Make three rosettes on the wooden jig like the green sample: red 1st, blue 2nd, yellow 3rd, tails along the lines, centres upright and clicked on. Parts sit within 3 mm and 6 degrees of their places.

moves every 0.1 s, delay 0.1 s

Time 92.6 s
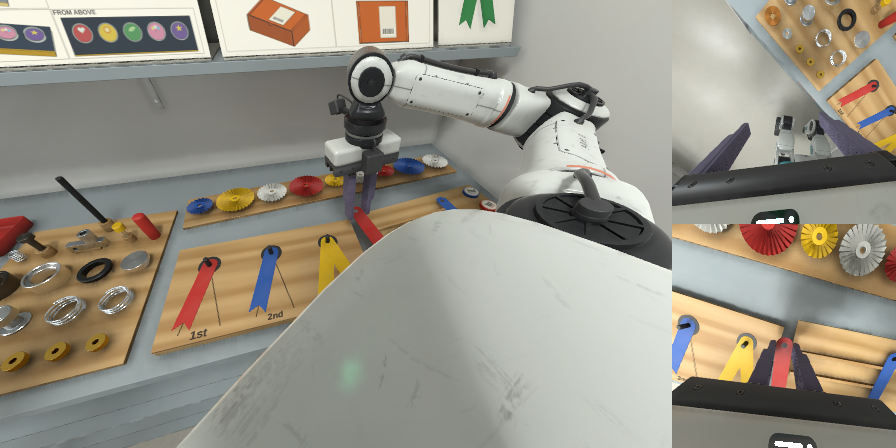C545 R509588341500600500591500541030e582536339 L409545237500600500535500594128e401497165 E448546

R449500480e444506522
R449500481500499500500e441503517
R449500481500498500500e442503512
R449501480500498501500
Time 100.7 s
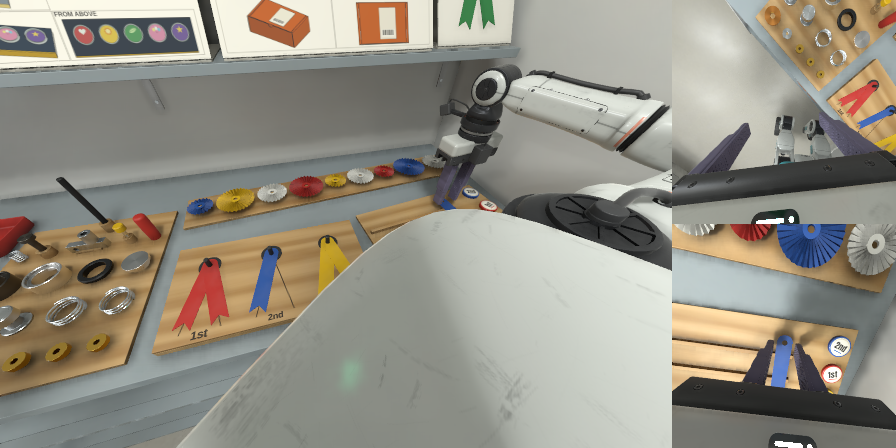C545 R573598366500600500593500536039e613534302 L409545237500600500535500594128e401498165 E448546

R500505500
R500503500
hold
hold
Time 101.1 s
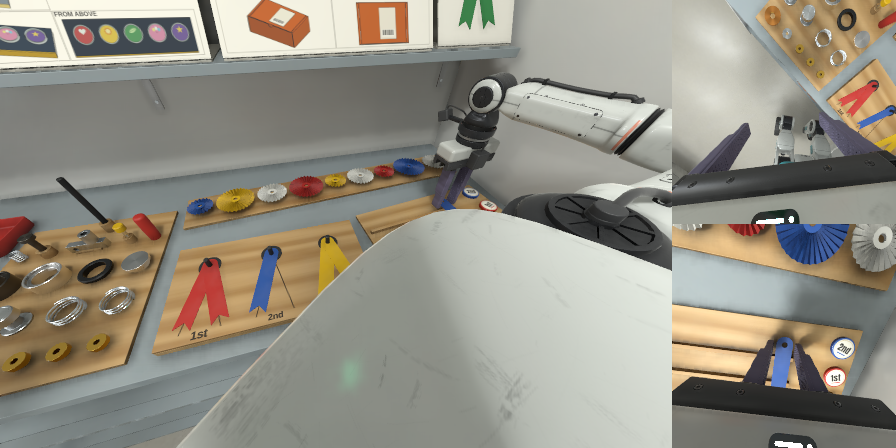C545 R573601366500600500593500536039e613534302 L409545237500600500535500594128e401498165 E448546

R500499500500500501486
hold
R500500500500500500500
hold
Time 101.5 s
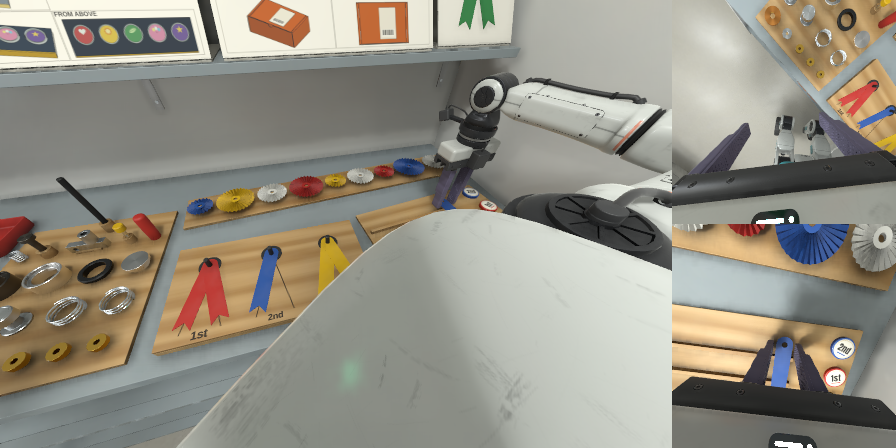C545 R573600365500600500593500536035e613534302 L409545237500600500535500594128e401498165 E448546

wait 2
R500499500
R500491500
R498482499
R491477496500499500500
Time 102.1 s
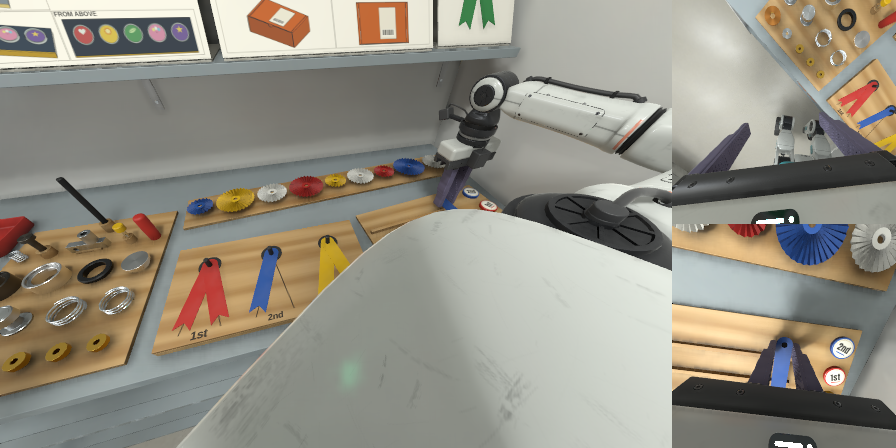C546 R572599366500600500593500536030e613534302 L409545237500600500535500594128e401498165 E448546

R481477492
R469483487e495501511
R460491484499498500500e493504516
R455497482
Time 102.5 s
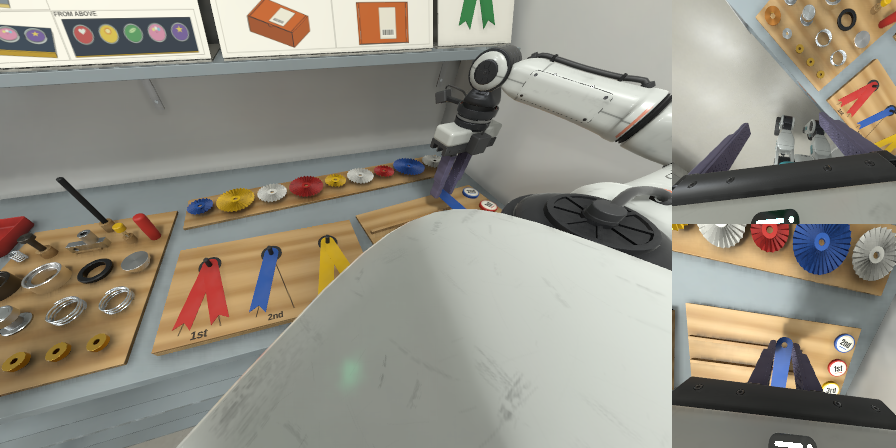C545 R565589362500600501593500536030e612533305 L409545237500600500535500594128e401498165 E448546

R453499480500498500500
R452500480
R452500480499498501500
R452500480
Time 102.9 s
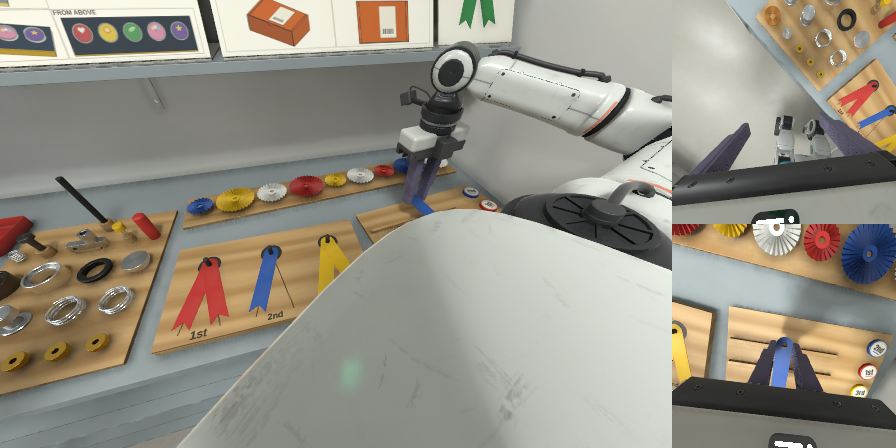C545 R544588354501600501592499539030e607533314 L409545237500600500535500594128e401497165 E448546

R452500480500498501500
R452500480500498501500
R452500480
R452500480499498501500
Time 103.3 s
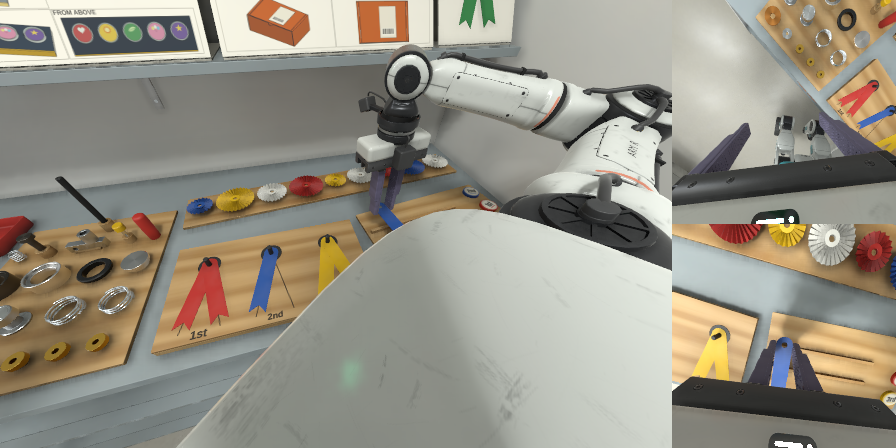C545 R523588345501600501591499542030e595534329 L409545237500600500535500594128e401497165 E448546

R452500481
R452500481500498501500
R452500480e448503525
R452500480500498500500e446501521
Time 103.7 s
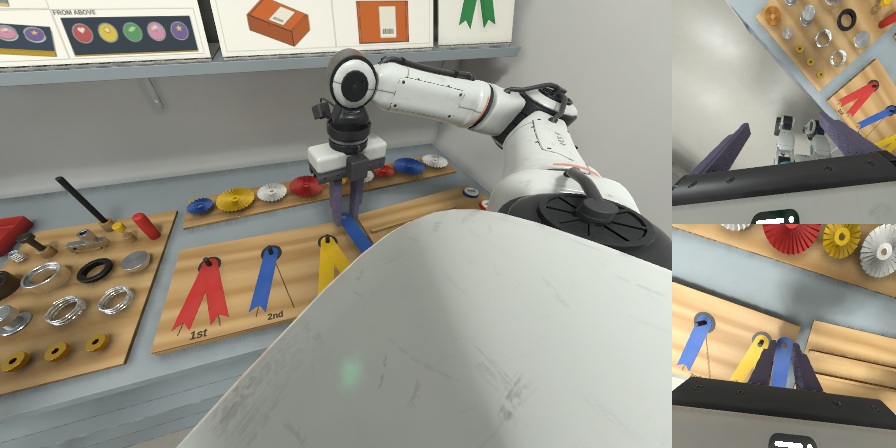C545 R502588336500600500590500544030e575537343 L409545237500600500535500594128e401497165 E448546

R452500480e445502516
R452501480500498501500e446502511
R453501481e448500506
R459502483500499501500
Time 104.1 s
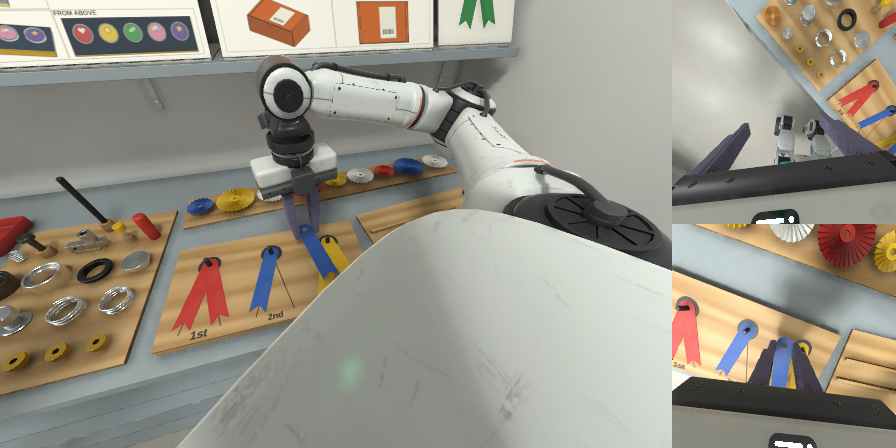C545 R481588327501600500589499546030e550538350 L409545237500600500535500594128e402497165 E448546

R467505486500499501500
R479507491500499501500
R489508496
R496507498
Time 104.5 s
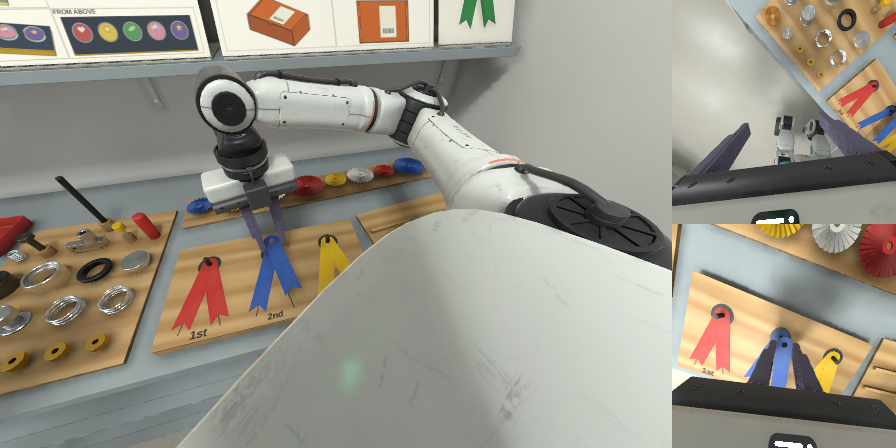C545 R467590321501600500588499548030e533538350 L409545237500600500535500594128e402497165 E448546

R499505500
hold
R500501500
hold
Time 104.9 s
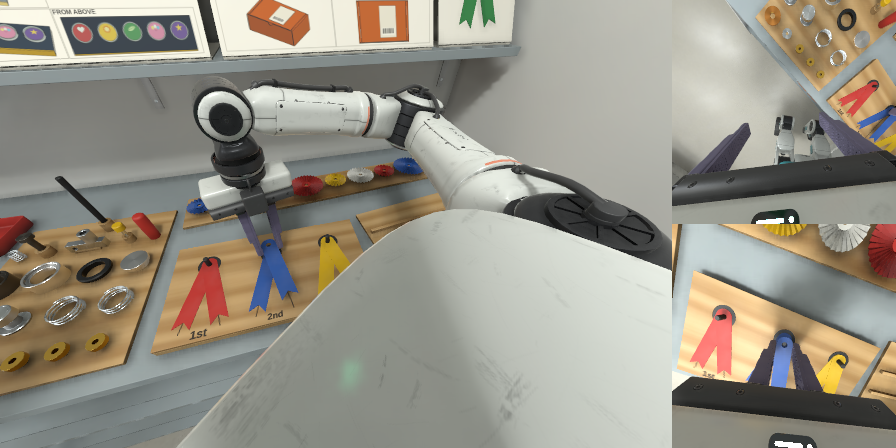C545 R465592320500600500588500548030e533539350 L409545237500600500535500594128e402497165 E448546

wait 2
R500501500
hold
R500503500
R500505500
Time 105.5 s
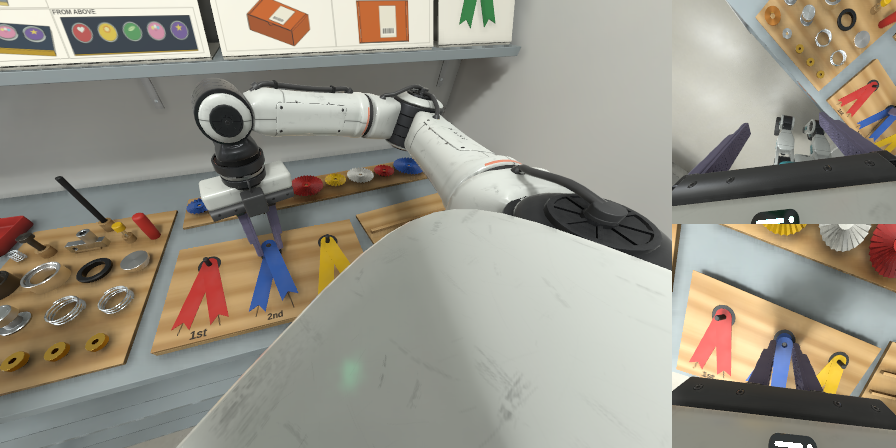C545 R465593320500600500588500548030e533540350 L409545237500600500535500594128e401497165 E448546

R500506500
R500505500
R500505500
R500506501
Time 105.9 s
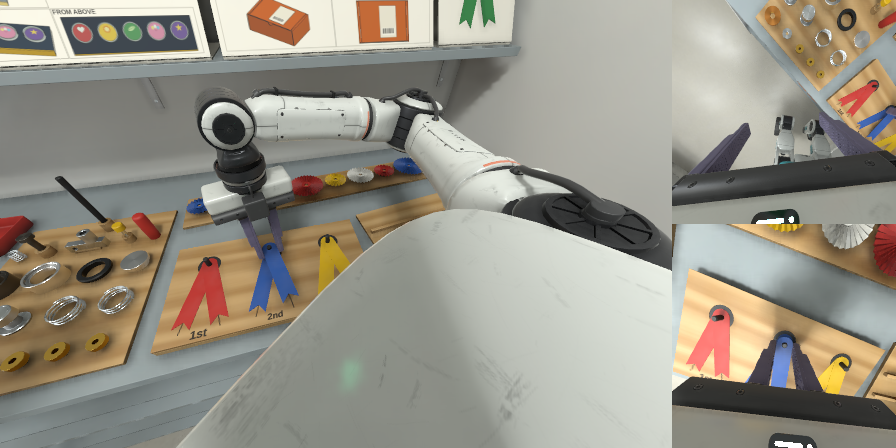C545 R465595320500600500588500548030e533540350 L409545237500600500535500594128e401497165 E448546

R500506501
R500505500
R500505499
hold
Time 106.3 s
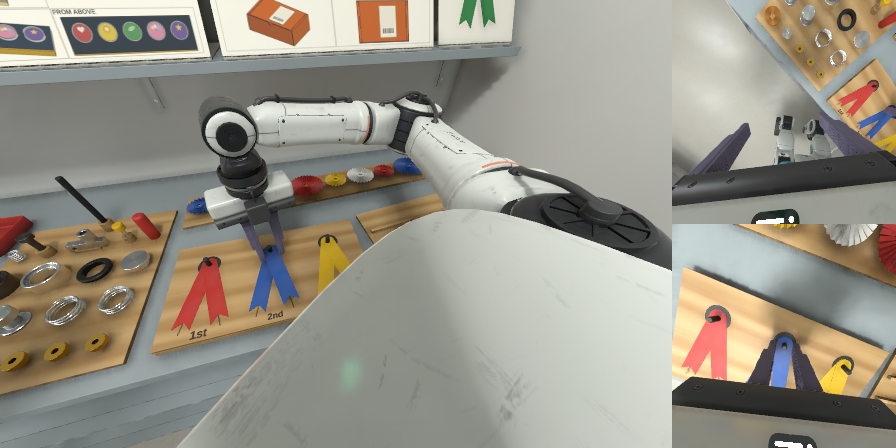C545 R465598320500600500588500548030e533542350 L409545237500600500535500594128e401497165 E448546

hold
R500500501500500500510
R500500501500500500509
R500500500
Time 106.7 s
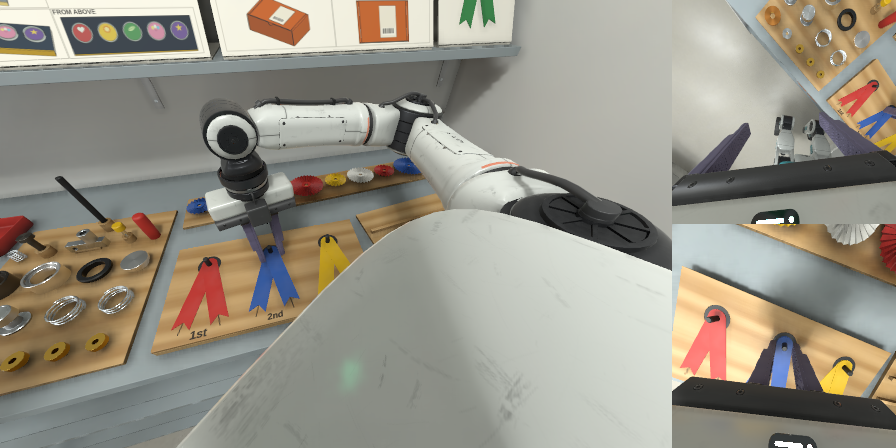C545 R465598320500600500588500548030e533542350 L409545237500600500535500594128e401497165 E448546

hold
hold
hold
hold
R500494500
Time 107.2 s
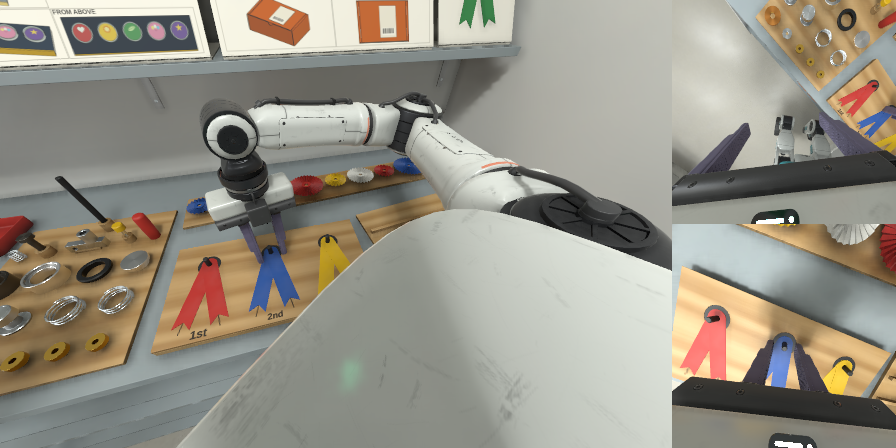C545 R465598320500600500588500548039e533542350 L409545237500600500535500594128e401497165 E448546

R500485501500500500540
R502479509501503500540
R504478521503508500540
R506484532506513501540
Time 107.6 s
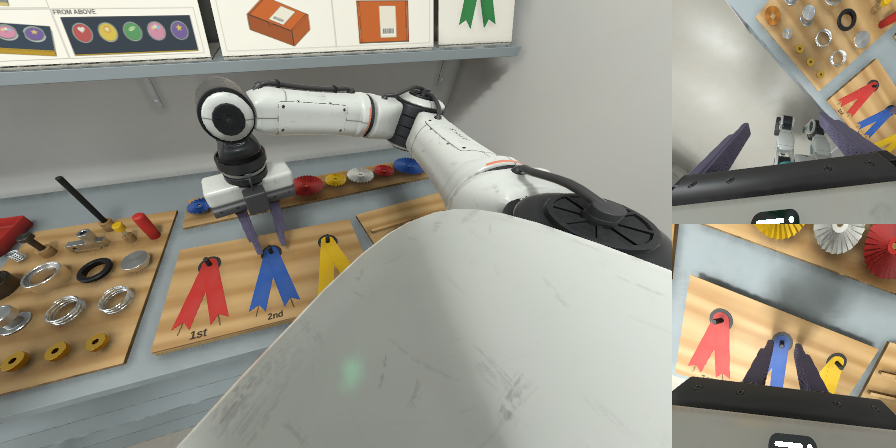C545 R466592323500600502589499545039e534540350 L409545237500600500535500594128e402497165 E448546

R508491540507515501540
R509497544508516500540
R509499545508516500524
R508499544508516500500e511496501
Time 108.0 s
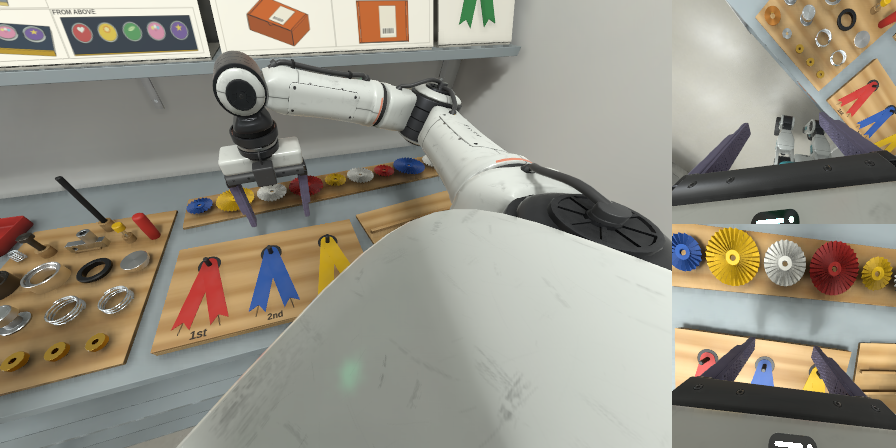C545 R469588341501599512597496523109e539537350 L409545237500600500535500594128e401497165 E448546

R509499544508516500500e510495500
R509499544508516501500
R509500545508516501500
R509500544508516500500
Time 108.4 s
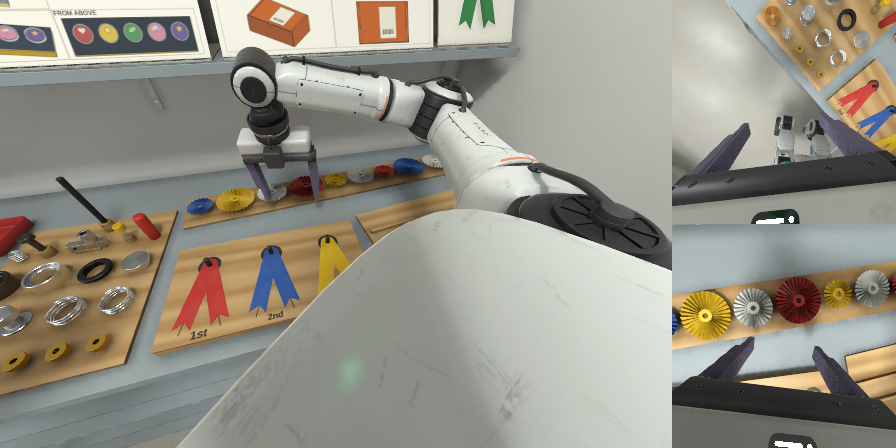C545 R473588360504597522600496498109e543536350 L409545237500600500535500594128e401498165 E448546

R509501544509516500500
R509504541508516501500
R509509536507514501500
R506511526506510500500
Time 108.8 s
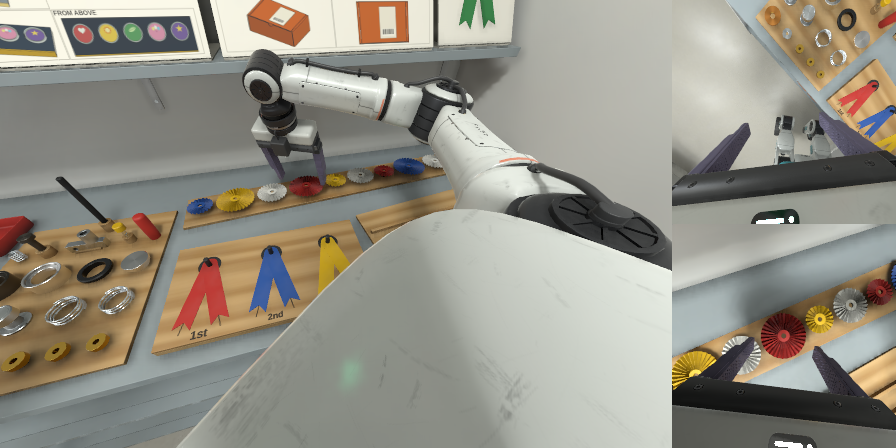C545 R477589379510594531596499473109e544537350 L409545237500600500535500594128e401498165 E448546

R503511515504506500500
R500509506502503500500
R500506502
R500503500
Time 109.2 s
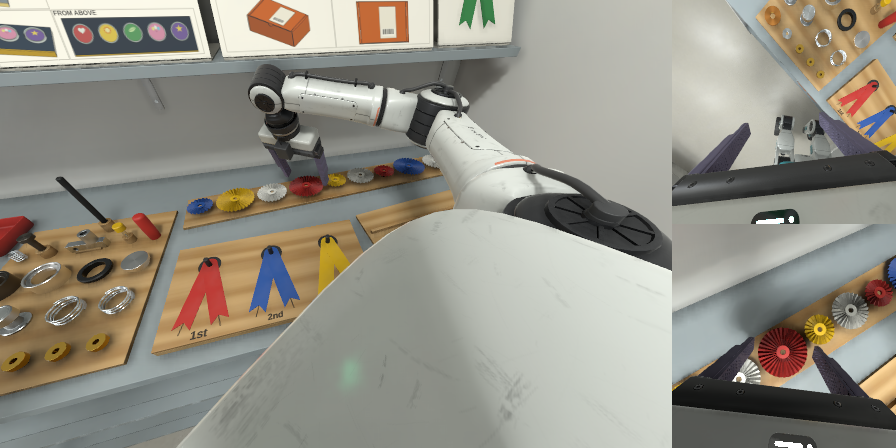C545 R478594385513593535594500465109e543539350 L409545237500600500535500594128e401498165 E448546

R500502499
hold
hold
R500500500
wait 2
R500505501
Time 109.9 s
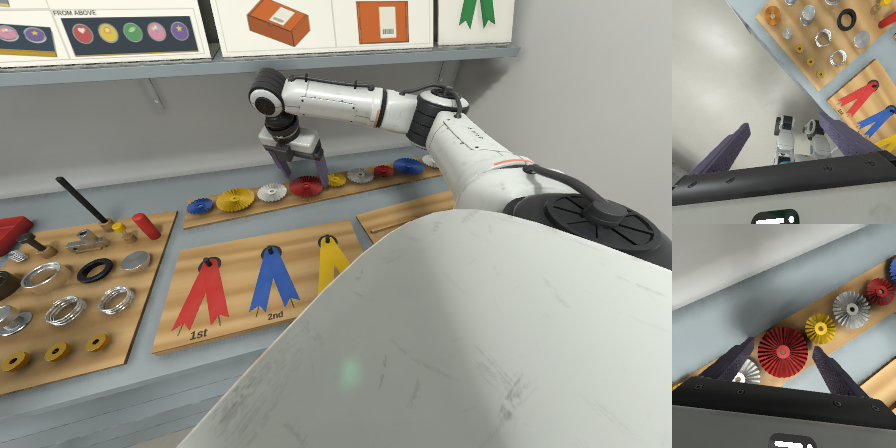C545 R478594385513593535594500465109e543539350 L409545237500600500535500594128e401498165 E448546

R501510502e502500500
R501510501
R500506500
hold
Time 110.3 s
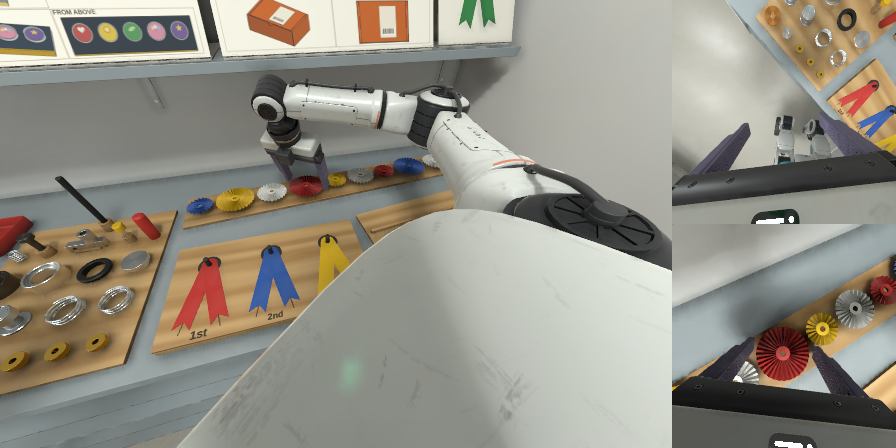C546 R479597385513593535594500465109e544539350 L409545237500600500535500594128e401498165 E448546

hold
R500500500500500500486
hold
hold
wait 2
